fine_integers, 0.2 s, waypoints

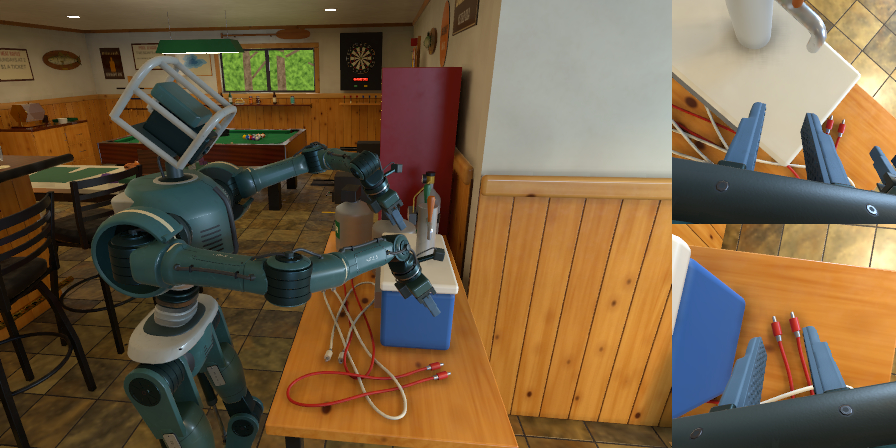R 652 12 1037, 49 21 -85, 38 -92 -1, 33. L 567 201 1189, 45 26 -85, 49 -87 -1, 33. Base. Camera 526 -907 1605, -11 93 -36, 99 12 -1
65222,1162,103693,-28605,-5619,-8172,3342,56691,20076,118876,-27949,-7317,-7873,3272,0,0,0

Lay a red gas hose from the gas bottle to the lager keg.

65201,1132,103642,-28604,-5629,-8187,3343,56717,20102,118798,-27954,-7317,-7872,3273,-6,11,0
